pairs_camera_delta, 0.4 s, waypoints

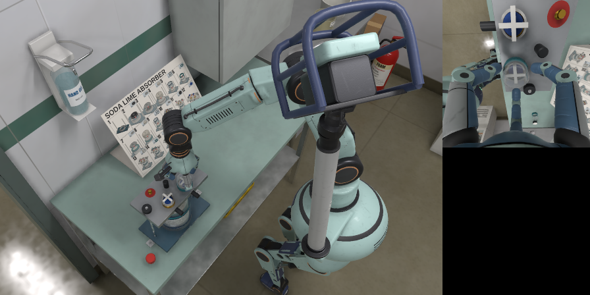R -118 98 1212, 0 59 81, -34 -76 56, 58, tips 0 -37 146, 32 18 146, -32 19 146. Base. Camera 1283, 0 -60 -80

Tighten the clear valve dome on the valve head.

position x=+1 y=+0 z=+0 rotation rx=+0.2 ry=-30.4 rz=-41.0 thumb thumb_x=+0 thumb_y=+0 thumb_z=+0 index index_x=+1 index_y=+1 index_z=+0 middle middle_x=+0 middle_y=+0 middle_z=+1 | base forward=+0 left=+0 turn_left=+0.0
